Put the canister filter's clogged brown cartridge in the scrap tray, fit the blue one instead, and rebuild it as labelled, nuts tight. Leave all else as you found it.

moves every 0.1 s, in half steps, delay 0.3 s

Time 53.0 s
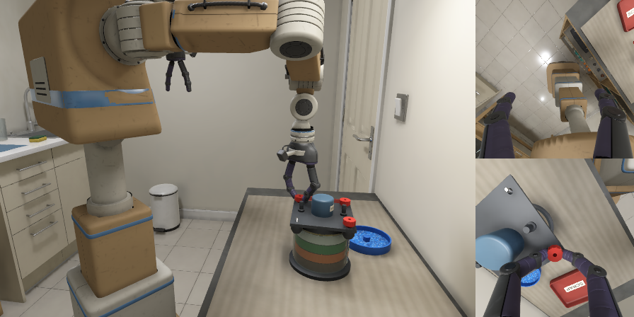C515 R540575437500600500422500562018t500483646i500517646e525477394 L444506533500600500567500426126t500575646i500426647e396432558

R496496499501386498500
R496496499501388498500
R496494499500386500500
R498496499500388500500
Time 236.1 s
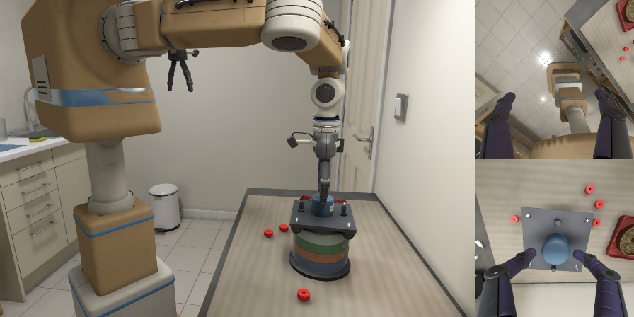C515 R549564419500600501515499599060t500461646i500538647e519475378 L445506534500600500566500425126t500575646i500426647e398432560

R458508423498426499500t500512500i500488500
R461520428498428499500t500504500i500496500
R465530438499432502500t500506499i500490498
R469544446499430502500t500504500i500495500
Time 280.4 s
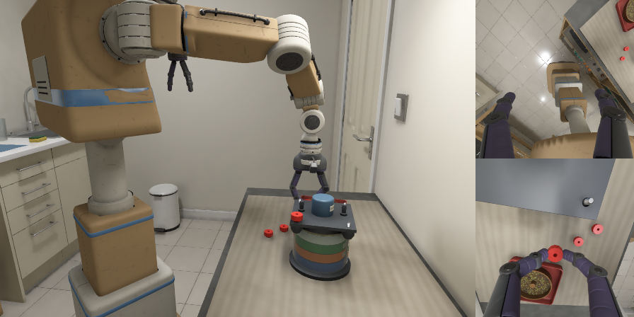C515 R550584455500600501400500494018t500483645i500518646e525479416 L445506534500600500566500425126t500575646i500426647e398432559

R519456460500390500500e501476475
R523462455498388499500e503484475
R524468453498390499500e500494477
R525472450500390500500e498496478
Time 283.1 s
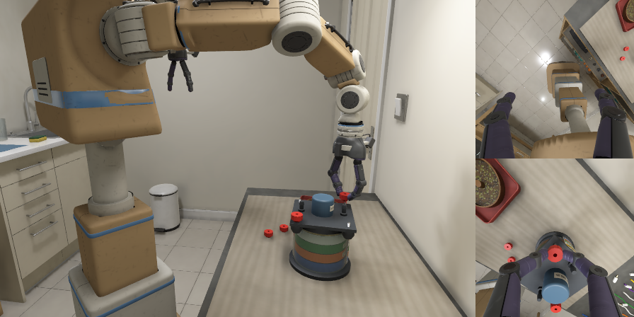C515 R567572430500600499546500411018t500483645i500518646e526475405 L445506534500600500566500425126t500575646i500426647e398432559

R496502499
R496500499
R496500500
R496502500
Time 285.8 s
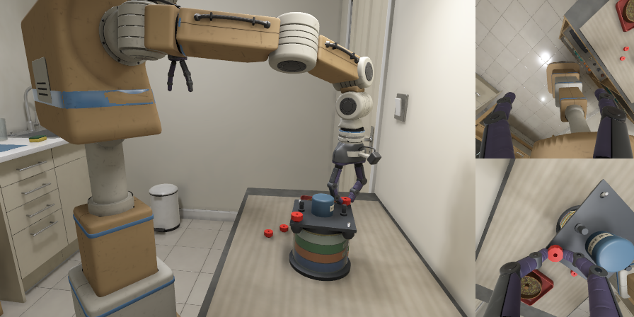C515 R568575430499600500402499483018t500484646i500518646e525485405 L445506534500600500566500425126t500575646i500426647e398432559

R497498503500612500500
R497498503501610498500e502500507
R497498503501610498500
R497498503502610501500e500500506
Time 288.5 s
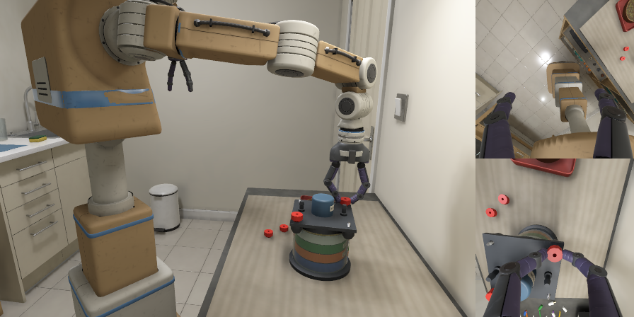C515 R567575430499600500599501483018t500482646i500517646e525486405 L445506534500600500566500425126t500575646i500426647e398432559

R496498500501496498500t500499500i500501500
R497498501501486498500t500498500i500502500
R496500499501472498500t500496500i500504500
R496498499500440500500e501488509
R494496498498410499500i500502500
R496494500501396498500
R494496498500394500500
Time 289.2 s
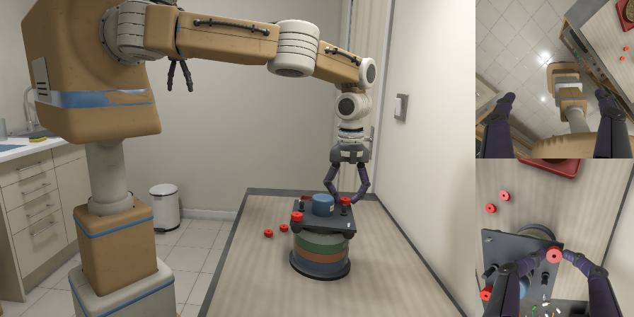C515 R568575430500600500600500499025t500479646i500520646e525485404 L445506534500600500566500425126t500575646i500426647e398432559

R496496499500394500500t500499500
R496496500500396500500i500501500
R494496500501394498500
R494496500501394498500
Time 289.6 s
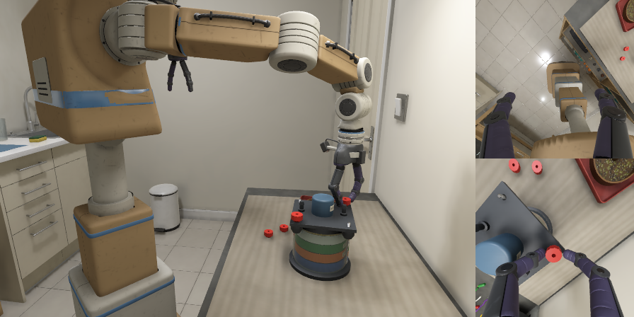C515 R568575430500600500572500569027t500478646i500521646e526483405 L445506534500600500566500425126t500575646i500426647e398432559

R494496498500394500500
R496496499498394499500
R497496501499392497500i500501501
R496496500500392500500
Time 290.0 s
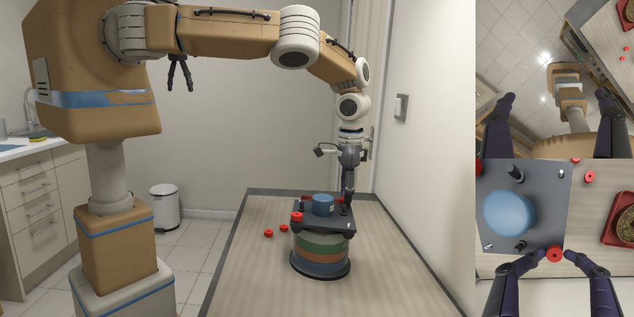C515 R567575430500600501502499600029t500477646i500522646e526480404 L445506534500600500566500425126t500575646i500426647e398432559

R496496500500392500500e500498513
R496496500501394498500
R496496499501394498500e500504504
R496496499500394500500
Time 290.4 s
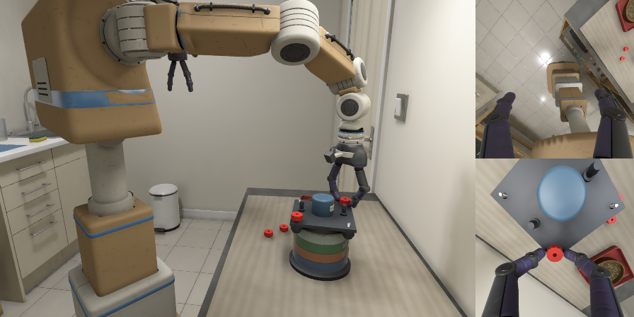C515 R568575430499600500429500571030t500477646i500523647e526478406 L445506534500600500566500425126t500575646i500426647e398432559

R494496498498394499500e501508509
R496494500499394497500
R494496500500392500500e499506508
R496496500500394500500
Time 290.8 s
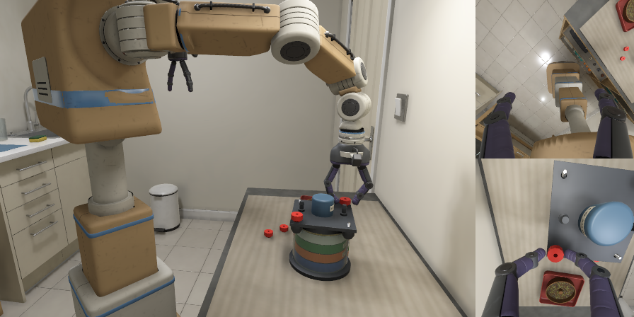C515 R568575430499600500400499500030t500477646i500523647e526478406 L445506534500600500566500425126t500575646i500426647e398432559

R496498499500394500500e500502513
R496496500501398498500t500505500i500494500e500504506
R496496500501414498500
R496496499500432500500t500505500i500494500e499506508
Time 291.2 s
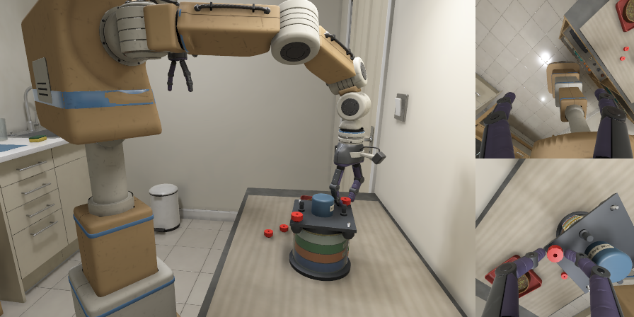C515 R567575430499600500431500428030t500477646i500523647e526478406 L445506534500600500566500425126t500575646i500426647e398432559

R496496500500462500500t500506500i500494500
R496496500500490500500t500505498i500492497
R496496500500510500500t500509496i500485494
R496496500500528500500t500513494i500479490
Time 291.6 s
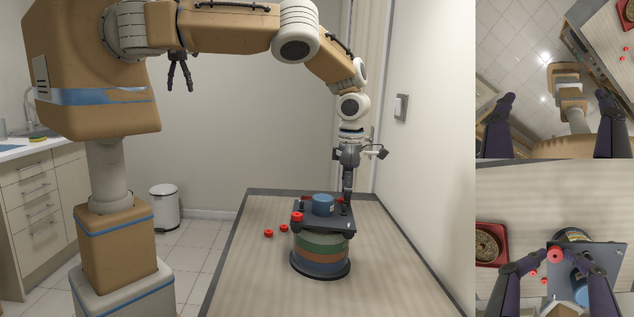C515 R568575430500600500481500402021t500481646i500519647e526479406 L445506534500600500566500425126t500575646i500426647e398433559

R496496500500560500500i500480491
R496494500500592500500t500513495i500479491
R496494500500608500500
R496496500500612500500
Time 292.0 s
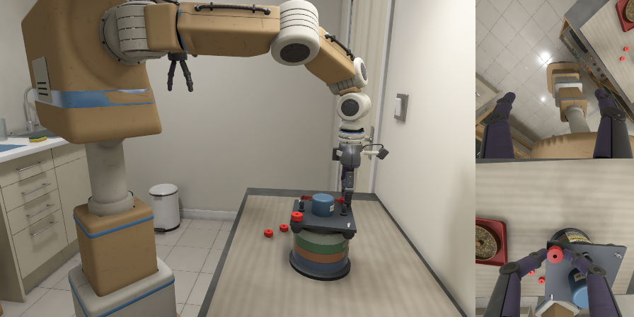C515 R568575430499600500469500405018t500483646i500517647e526480406 L445506534500600500566500425126t500575646i500426647e398432559

R496496500500610500500
R496494500500608500500
R495494502500608500500
R495496502500610500500
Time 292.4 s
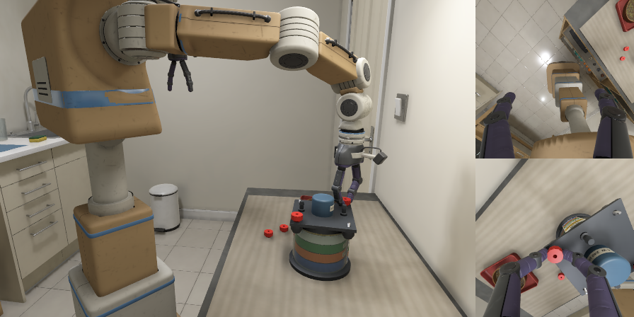C515 R568575430499600500410499456018t500483646i500517647e525483405 L445506534500600500566500425126t500575646i500426647e398432560

R497496501500610500500
R497494501500610500500e500504511
R497494503500608500500
R497496501500608500500e499498508
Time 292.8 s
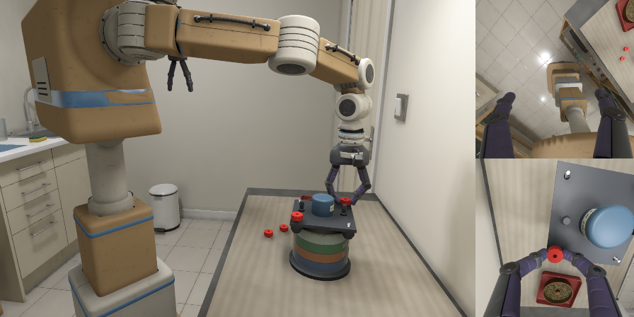C515 R567575430500600500406500535018t500483646i500518647e525486405 L445506534500600500566500425126t500575646i500426647e398432560

R497496501500608500500
R497494501501610498500e502498505
R497496501501610498500
R497496501500612500500e499500508
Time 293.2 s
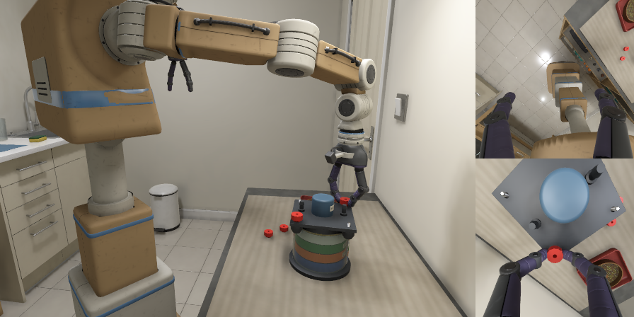C515 R567575430499600500460500592018t500483646i500517647e525486405 L445506534500600500566500425126t500575646i500426647e398432559

R497496501500610500500
R497494501500612500500e501500509
R498496499500610500500e499496508
R498496499501610498500
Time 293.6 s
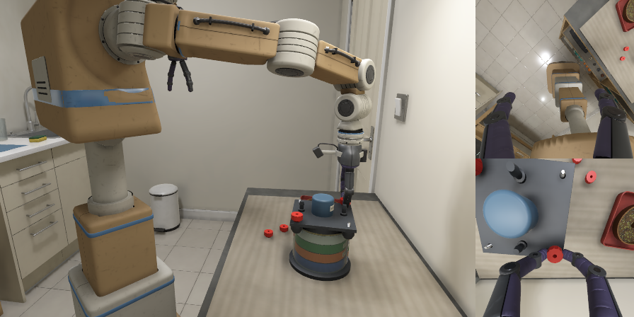C515 R567576430500600500540500591018t500482646i500517647e525486404 L445506534500600500566500425126t500575646i500426647e398433559

R498494499501610498500e499500504
R496496499500610500500
R496496499500612500500
R496496500500600500500
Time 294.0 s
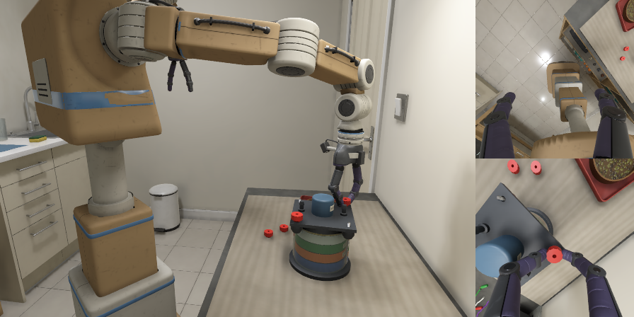C515 R567576430500600500594500534018t500482646i500517647e525486404 L445506534500600500566500425126t500575646i500426647e398433559

R496496500500564500500
hold
hold
hold
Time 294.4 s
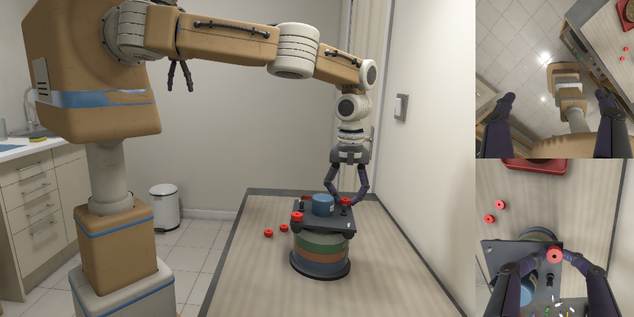C515 R568576430500600500592500460018t500482646i500517647e525488405 L445506534500600500566500425126t500575646i500426647e398432559

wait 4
Rt500507498i500490497
R495496502501498498500t500499500i500499500
R495496502501488498500t500498500i500502500
R496496500500470500500t500496500i500504500
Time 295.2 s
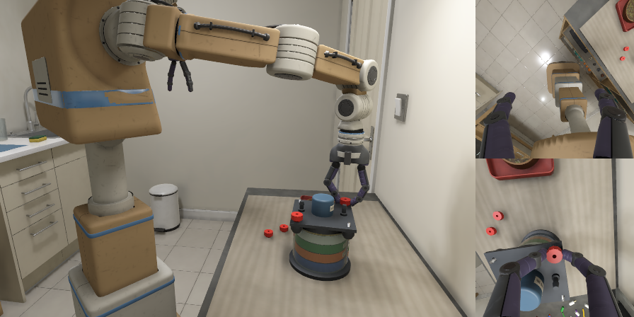C515 R568576430500600500590500456018t500482646i500517647e525488405 L445506534500600500566500425126t500575646i500426647e398432559

R496496500500436500500t500496500i500504500
R494494500500404500500i500503500
R494494498500390500500i500502500e500482506
R494494498501384498500
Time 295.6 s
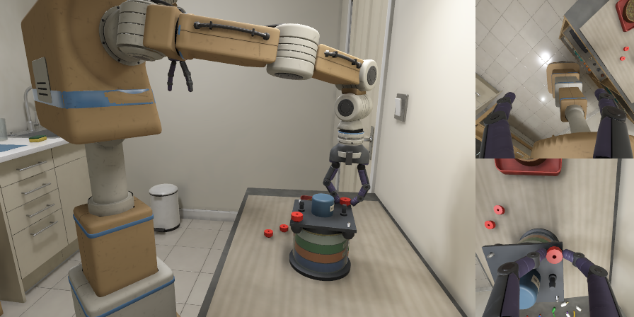C515 R568576431500600500598500481026t500478646i500521647e525487405 L445506534500600500566500425126t500575646i500426647e398432559

R494492498501386498500
R494494498498384499500
R496496500498386499500
R496496500500386500500
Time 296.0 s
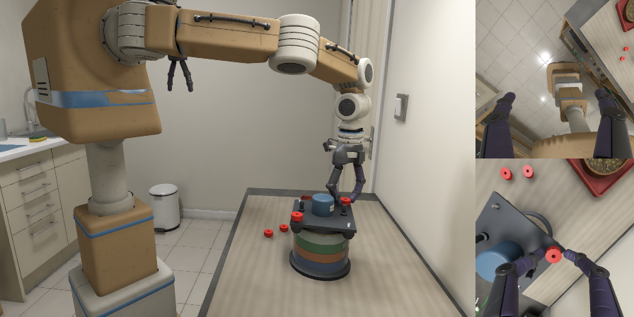C515 R567575431500600500580500560029t500477646i500522647e525484404 L445506534500600500566500425126t500575646i500426647e398432559

R496494499500386500500
R496496499500384500500
R496496500501384498500e503484510
R494496500501384498500
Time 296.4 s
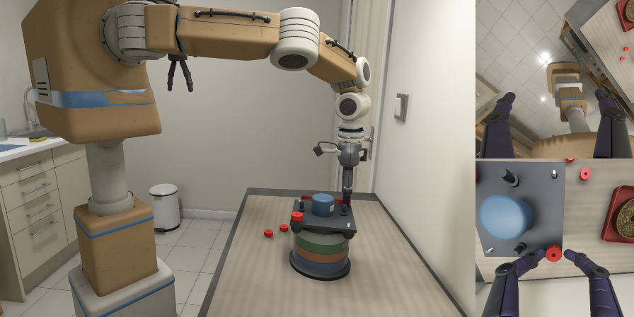C515 R568575430500600500507500600030t500477646i500523647e526481405 L445506534500600500566500425126t500575646i500426647e398432559

R494494498500384500500
R496496500500386500500e500504513
R496496500501384498500
R496498499499386497500e500508506
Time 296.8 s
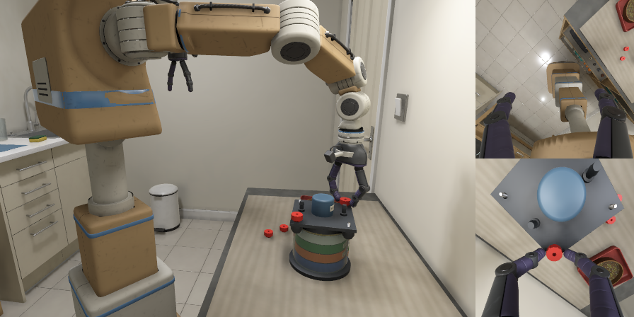C515 R567575430500600500429499571030t500477646i500523647e526478405 L445506534500600500566500425126t500575646i500426647e398433559

R496494500499386497500
R494496500500386500500e500502511
R496496500500386500500e500508511
R496496499500386500500
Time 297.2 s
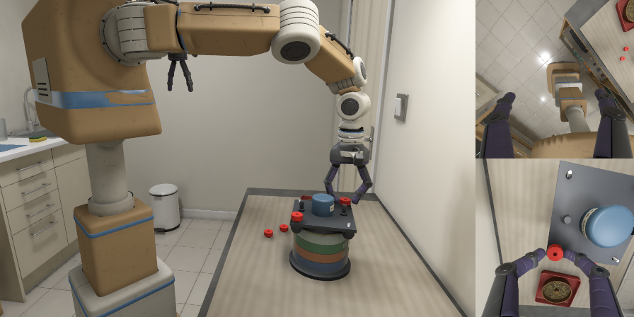C515 R567575430500600500400500491030t500477646i500523647e526478405 L445506534500600500566500425126t500575646i500426647e398433559

R496496499500386500500e500506511
R496496500501384498500
R496496499501384498500e498500506
R496496499501390498500t500506500i500494500e500504506
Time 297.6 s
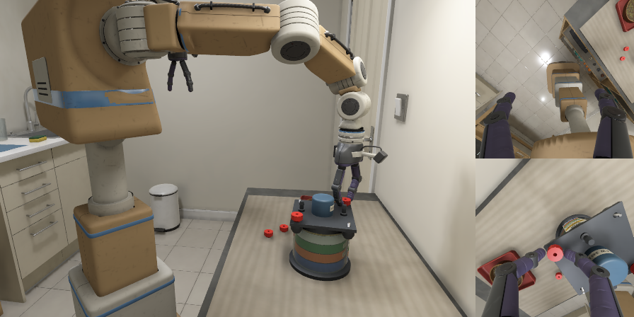C515 R567575431499600500440500420030t500477646i500523647e526478406 L445506534500600500566500425126t500575646i500426647e398433559

R496498500498404499500
R496496500500432500500t500506500i500494500
R496496500500462500500t500501500i500497499
Rt500505498i500489496
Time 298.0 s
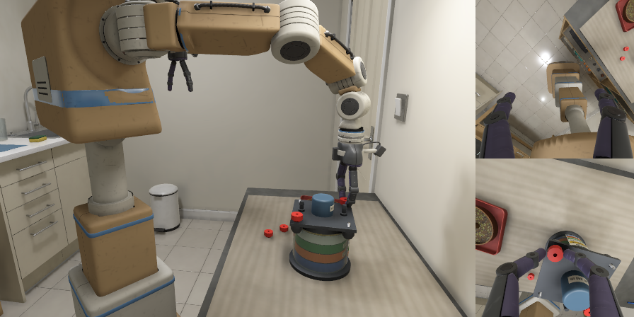C515 R567575430500600500515500401023t500480646i500520647e526478406 L445506534500600500566500425126t500575646i500426647e398432560

R496496500500510500500t500510496i500483493
R496494500500528500500t500513494i500479491
R496494500501562498500
R496494500501594498500t500513495i500479491
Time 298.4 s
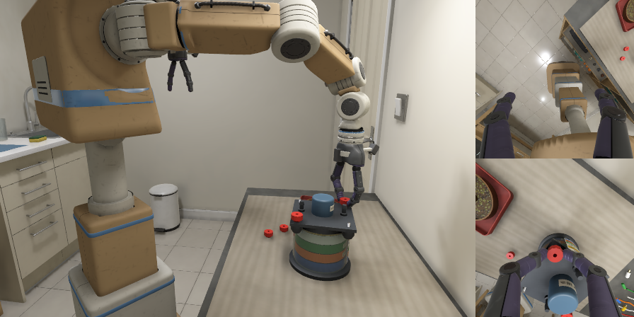C515 R567575430499600500529500404019t500482646i500518647e526477406 L445506534500600500566500425126t500575646i500426647e398432560

R496494500500610500500
R496494500500610500500
R496494500500612500500
R496496500500612500500
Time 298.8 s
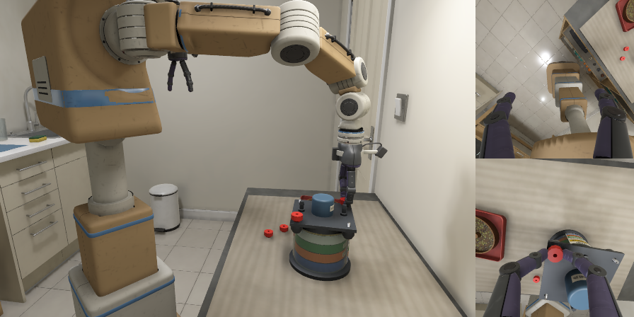C515 R567575430500600500468500405018t500483646i500518647e526480405 L445506534500600500566500425126t500575646i500426647e398432560

R495496502500612500500
R495494502500614500500
R495494502502612501500
R495496502502612501500
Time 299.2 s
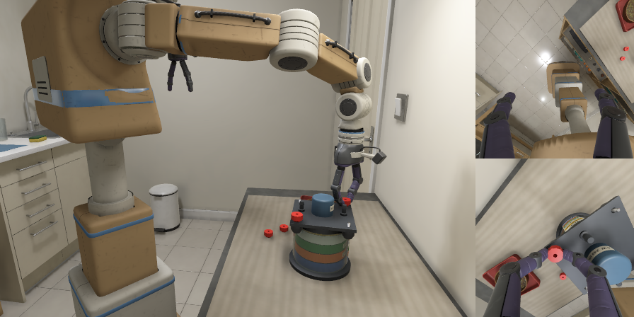C515 R568575430500600500408500460018t500483646i500518647e525483405 L445506534500600500566500425126t500575646i500426647e398432560

R495496502500612500500e498502506
R495494502500610500500
R495494502500610500500e500498506
R495496502500614500500
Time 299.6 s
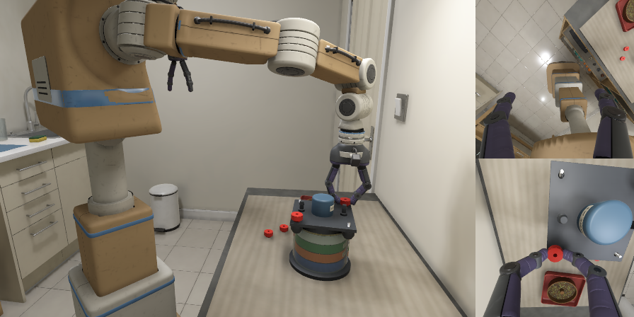C515 R567575430500600500409500541018t500483646i500518647e525485404 L445506534500600500566500425126t500575646i500426647e398432560

R497494503500614500500e498500510
R497494503502610501500
R497496503500612500500e497500509
R496496500500612500500
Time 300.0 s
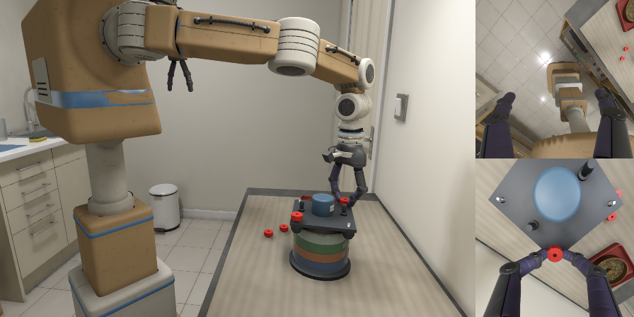C515 R567575430500600500469500595018t500482646i500517647e525485404 L445506534500600500566500425126t500575646i500426647e398432559

R497494501500610500500e497500508
R497496501500612500500
R496496500501612498500e502498505
R496496500501612498500
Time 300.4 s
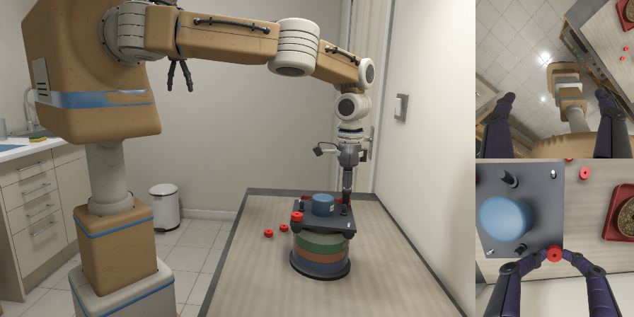C515 R567575430500600500550500587018t500482646i500517646e525486405 L445506534500600500566500425126t500575646i500426647e398433559

R496496500500614500500e500496511
R496496500502614501500
R496496500500612500500
R496496500500606500500
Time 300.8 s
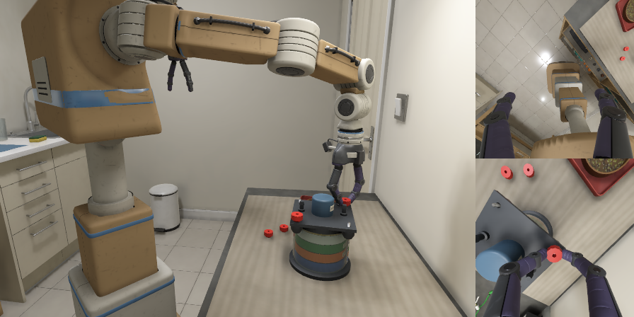C515 R567575430500600500598500521018t500482646i500517646e525485405 L445506534500600500566500425126t500575646i500426647e398432559

R495496502500564500500
R495496502501524498500i500481492
hold
hold
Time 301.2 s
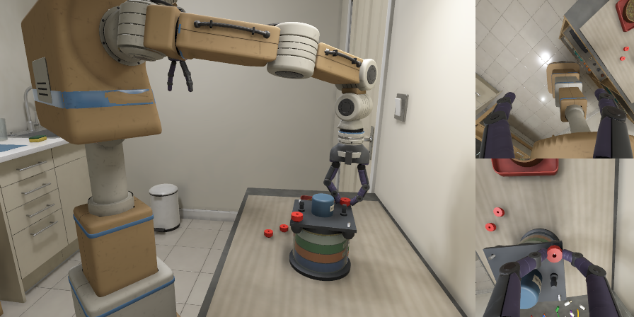C515 R567575430499600500589500454018t500482646i500517646e525487405 L445506534500600500566500425126t500575646i500426647e398432559

R496496500500498500500t500511496i500485495
R496496500500494500500t500504499i500495499
R496496500500486500500t500499500i500501500
R496496500500470500500t500497500i500503500
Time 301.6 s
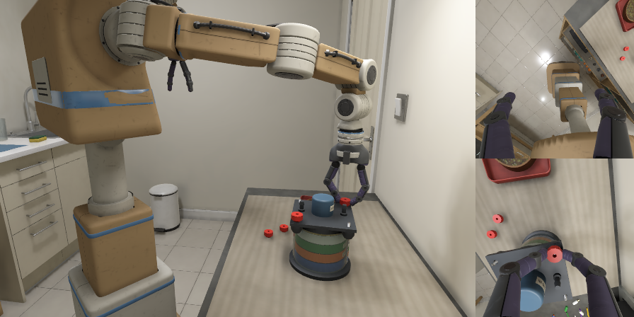C515 R567575430500600500588500452018t500482646i500517647e525487405 L445506534500600500566500425126t500575646i500426647e398432559

R496496500500436500500t500495500i500504500
R496494500501404498500
R494494500501386498500i500503500
R494494498500384500500e499484508
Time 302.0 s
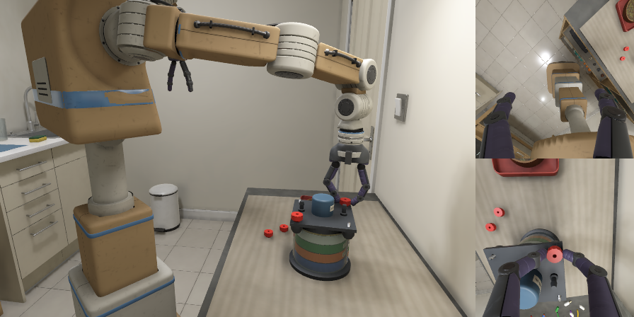C515 R568575431500600500597500476025t500479646i500520647e525487405 L445506534500600500566500425126t500575646i500426647e398433559

R494494498500386500500
R496494499498384499500
R496496499499384497500
R494496500500386500500
